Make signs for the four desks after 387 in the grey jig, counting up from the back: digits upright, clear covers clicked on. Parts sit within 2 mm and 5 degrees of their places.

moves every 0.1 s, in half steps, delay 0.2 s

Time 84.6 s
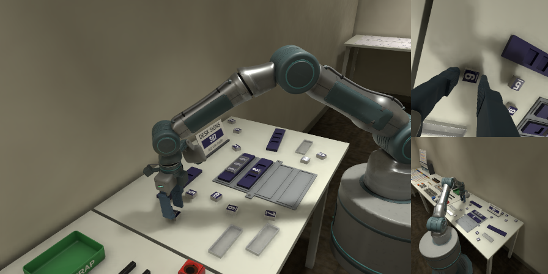C527 R477666459506599513542486590040e557557459

R504496501
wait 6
R500506502
R499516504
R501522504
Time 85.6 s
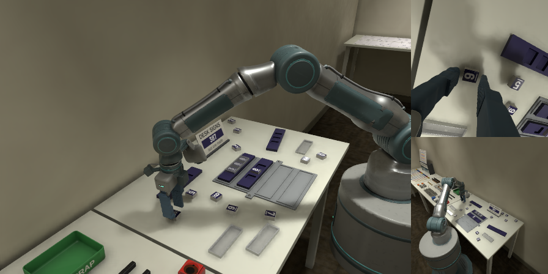C527 R477666460506599513542486590040e557558459

R502516502
R502508500
R502502500
hold
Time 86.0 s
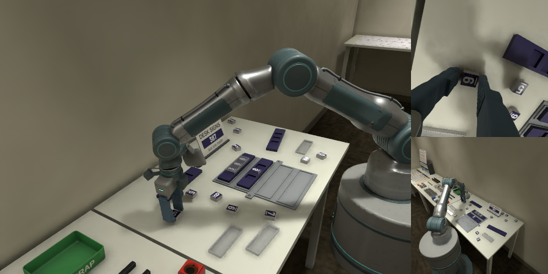C527 R477671460506599513542486590040e556560459

hold
hold
R502498500500500500483
R502498498
hold
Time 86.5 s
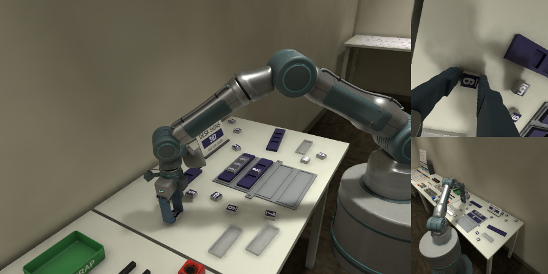C527 R477671460506599513542486590040e556560459

R502496498
hold
hold
hold
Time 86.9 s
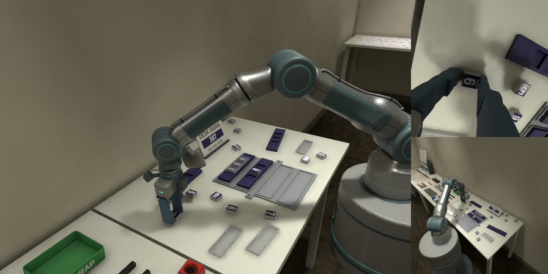C527 R476671459506599513542486590031e555560459

hold
hold
R502486500500500500490
R504472501500502500500
R514450509498508500500
